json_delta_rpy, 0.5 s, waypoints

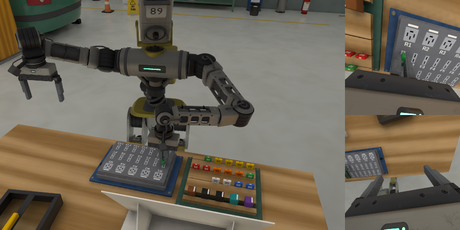R 400 -330 315, 0 0 -100, 0 -100 0, 110. L 398 92 68, 0 0 -100, -12 -99 0, 8. Base. Camera 1177 208 790, -83 -9 -55, -12 99 1

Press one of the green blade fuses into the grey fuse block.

{"right": {"position": {"x": 0.0, "y": 0.0, "z": 0.1}}, "left": {"position": {"x": -0.4, "y": 0.2, "z": -12.0}, "grip": 0.00}}
